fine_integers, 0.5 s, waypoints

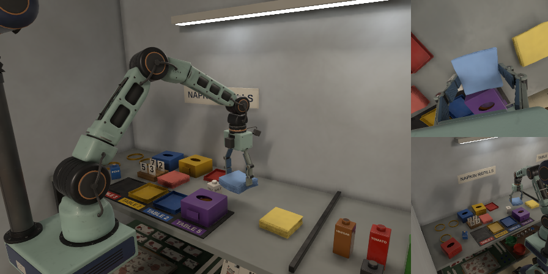R 563 -149 116, 1 -1 -100, -30 -95 1, 102. Base. Camera -327 -666 562, 77 58 -27, 59 -81 -3
56332,-14939,11594,30988,-4758,108,10161,0,0,0

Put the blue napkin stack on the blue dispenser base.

50088,-5766,13557,31214,-2714,-53,10115,-2,-11,0
